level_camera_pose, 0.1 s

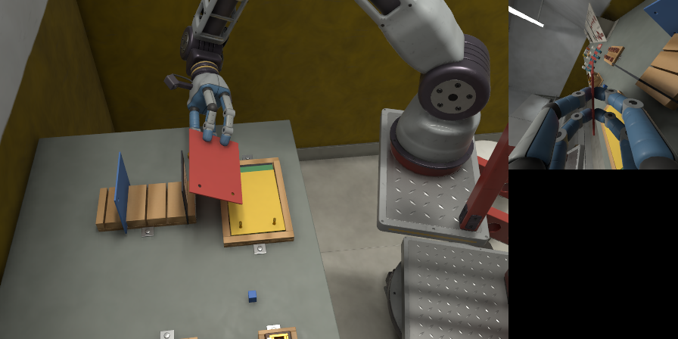R -78 658 667, 15 17 -97, -52 85 7, 0, tips 18 -6 146, 18 6 146, -18 6 146, -18 -6 146. Base. Camera 1660, 0 74 67, 100 0 0
R481664417515517403448585507000t500500500i500500500m500500500r500500500 B500500500

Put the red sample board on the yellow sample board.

R488669416517523404471594518000t500529480i500460470m500462471r500540470
